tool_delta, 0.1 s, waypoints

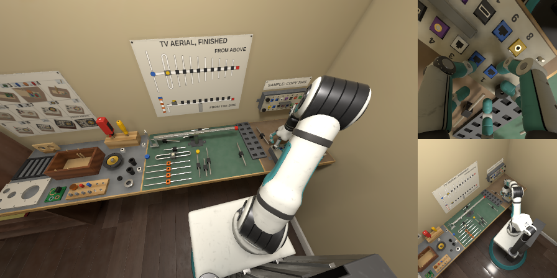R 431 689 533, 0 100 0, -100 0 3, 56, tips 0 -41 147, 36 -12 146, 25 14 141, -23 32 146, -38 -12 146. Base. Camera 758, 0 77 64, 100 0 0

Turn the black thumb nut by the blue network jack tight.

R504515501499501501493t500501500i489504500m490506506r506491500l509503500 B500500500
